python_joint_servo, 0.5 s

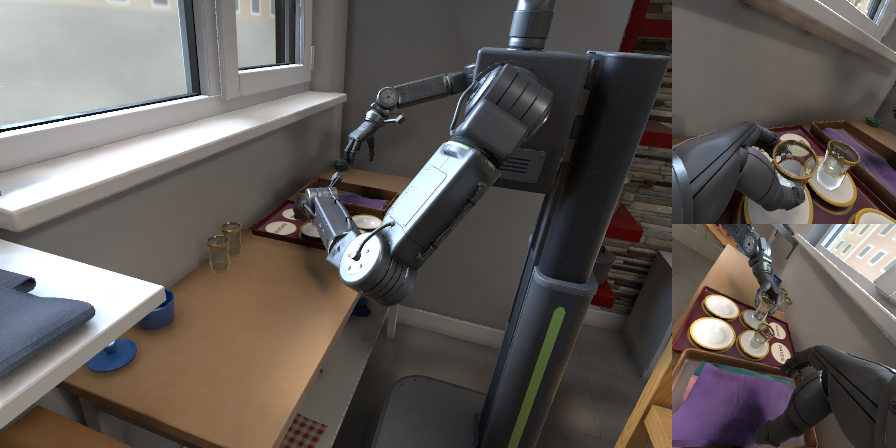R joints 76 85 -93 110 108 -44 -43, 436 -332 151, 0 0 -100, 57 82 0, 70, tips 13 -2 105, 20 80 106, 6 81 105, -8 34 55, -18 33 50. L joints 27 29 -57 102 38 -32 65, 471 -55 79, -11 -79 -60, -99 14 0, 35, tips 12 -13 105, 20 -60 105, 5 -61 105, -9 -36 47, -18 -35 43. Torso joints 746. Base. Camera 107 874 514, 28 -86 -43, -94 -34 5
right.servo_j([1.331, 1.482, -1.630, 1.914, 1.887, -0.763, -0.748])
right.gripper.move(0.070)
right.move_thumb(0.013, -0.002, 0.105)
right.move_index(0.020, 0.080, 0.106)
right.move_middle(0.006, 0.081, 0.105)
right.move_ring(-0.008, 0.034, 0.055)
right.move_little(-0.018, 0.033, 0.050)
left.servo_j([0.468, 0.498, -0.988, 1.778, 0.664, -0.551, 1.140])
left.gripper.move(0.035)
left.move_thumb(0.012, -0.013, 0.105)
left.move_index(0.020, -0.060, 0.105)
left.move_middle(0.005, -0.061, 0.105)
left.move_ring(-0.009, -0.036, 0.047)
left.move_little(-0.018, -0.035, 0.043)
torso.move(0.746)
base.move(0.000, 0.000, 0.000)

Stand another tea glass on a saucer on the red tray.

right.move_middle(0.006, 0.080, 0.105)
left.servo_j([0.459, 0.486, -0.991, 1.760, 0.638, -0.559, 1.138])
left.gripper.move(0.020)
left.move_thumb(0.013, -0.028, 0.103)
left.move_index(0.019, -0.053, 0.104)
left.move_middle(0.005, -0.054, 0.104)
